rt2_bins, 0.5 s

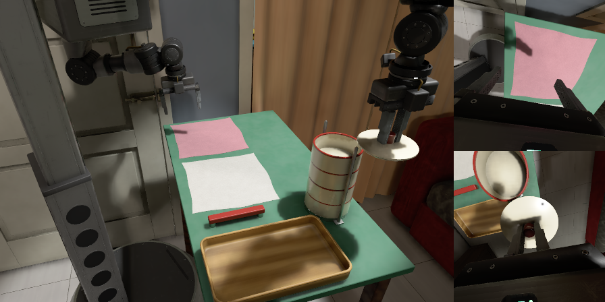R 438 -587 284, 0 0 -100, 93 -38 0, 20. L 332 105 121, 9 0 -100, 90 -42 8, 110. Base. Camera -169 -852 625, 49 68 -54, 80 -60 -1

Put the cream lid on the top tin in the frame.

0 133 205 122 128 128 128 255 128 128 128 128 128 128 0 128 128 128
